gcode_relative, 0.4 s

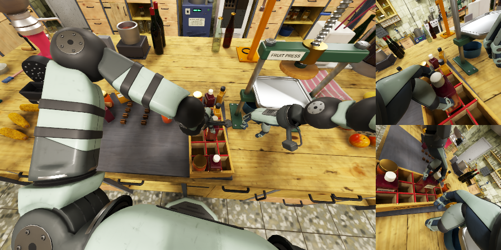R 424 -146 209, 0 0 -100, 59 81 0, 36, tips 13 15 105, 20 64 106, 6 64 106, -8 34 56. L 447 -12 171, 11 -43 -90, -97 -24 0, 50, tips 12 -6 105, 20 -69 105, 5 -69 105, -8 -36 47. Base. Head 13 56. Camera 124 15 620, 55 12 -83, 22 -98 0

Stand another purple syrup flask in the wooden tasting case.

T1 G91 G1 X0.0 Y0.0 Z0.0 A0.0 B0.0 C0.0 S35.5
T2 G91 G1 X-0.1 Y-0.3 Z-21.9 A0.0 B0.0 C0.0 S35.8
T2 M100 (index) 0.6 -1.1 0.8
